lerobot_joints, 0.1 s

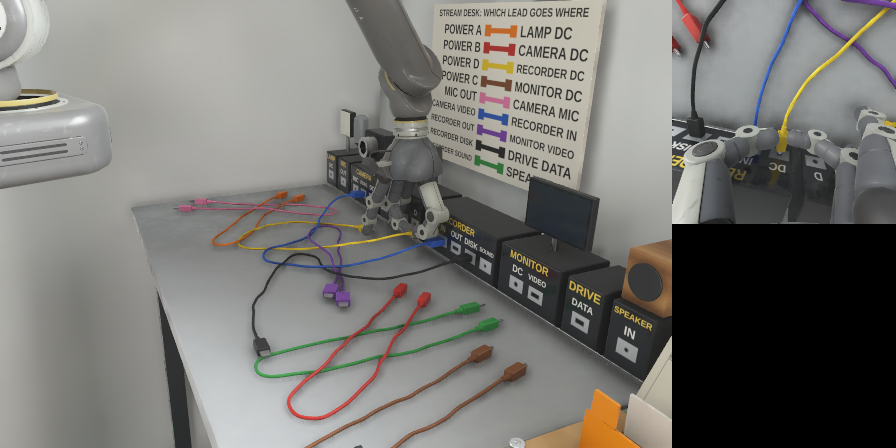R joints 26 54 14 92 -39 44 -88, 630 -183 897, -1 -9 -100, 16 98 -9, 7, tips 0 -18 157, 30 100 175, 0 13 160, -30 101 174. Torso joints 879. Base. Camera -112 -824 1267, 62 71 -34, 75 -66 0
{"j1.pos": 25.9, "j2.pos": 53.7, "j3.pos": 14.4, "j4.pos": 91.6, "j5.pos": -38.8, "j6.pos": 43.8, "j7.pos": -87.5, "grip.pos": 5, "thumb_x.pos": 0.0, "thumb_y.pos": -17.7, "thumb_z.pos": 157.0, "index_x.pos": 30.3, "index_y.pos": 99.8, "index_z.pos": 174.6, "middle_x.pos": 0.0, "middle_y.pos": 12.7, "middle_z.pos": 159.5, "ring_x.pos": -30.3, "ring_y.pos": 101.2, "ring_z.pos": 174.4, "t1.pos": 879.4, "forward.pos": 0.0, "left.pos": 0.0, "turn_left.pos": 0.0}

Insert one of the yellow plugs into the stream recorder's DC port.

{"j1.pos": 26.0, "j2.pos": 54.2, "j3.pos": 14.4, "j4.pos": 90.6, "j5.pos": -38.8, "j6.pos": 44.3, "j7.pos": -88.0, "grip.pos": 0, "thumb_x.pos": 0.0, "thumb_y.pos": -8.9, "thumb_z.pos": 152.4, "index_x.pos": 30.3, "index_y.pos": 99.4, "index_z.pos": 174.8, "middle_x.pos": 0.0, "middle_y.pos": -1.7, "middle_z.pos": 151.5, "ring_x.pos": -30.3, "ring_y.pos": 107.8, "ring_z.pos": 169.7, "t1.pos": 879.4, "forward.pos": 0.0, "left.pos": 0.0, "turn_left.pos": 0.0}
